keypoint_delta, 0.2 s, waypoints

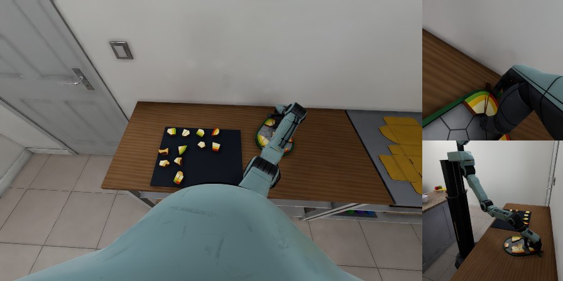R 380 752 636, 1 100 6, 22 -7 97, 39, tips 20 16 148, 19 96 150, 8 52 86, -13 48 77. Base. Camera 1632, 0 83 55, 100 0 0

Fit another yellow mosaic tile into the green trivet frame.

R500492501498500494502500502t500500500i500500500m500500503r500500503 B500500500
